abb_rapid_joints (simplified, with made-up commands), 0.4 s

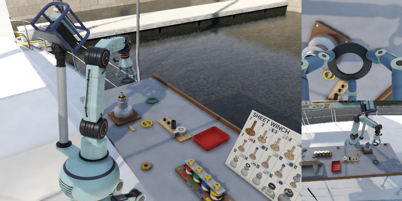R joints -22 -2 91 -4 79 44, 388 141 224, 1 1 -100, 93 -36 0, 70, tips 0 -44 146, 36 18 146, -39 24 146. Torso joints 140. Base. Camera -743 -1010 941, 67 56 -49, 62 -78 -5
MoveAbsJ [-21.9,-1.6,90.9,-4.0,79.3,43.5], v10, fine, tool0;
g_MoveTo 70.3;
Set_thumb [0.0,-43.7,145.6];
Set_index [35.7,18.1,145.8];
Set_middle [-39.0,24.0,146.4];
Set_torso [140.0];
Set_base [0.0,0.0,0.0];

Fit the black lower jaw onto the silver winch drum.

MoveAbsJ [-20.8,-16.2,109.7,-3.9,75.5,42.8], v300, fine, tool0;
g_MoveTo 55.4;
Set_thumb [0.0,-11.4,134.4];
Set_index [-6.0,-3.1,123.2];
Set_middle [4.6,-2.7,124.5];
Set_base [0.1,0.2,0.0];
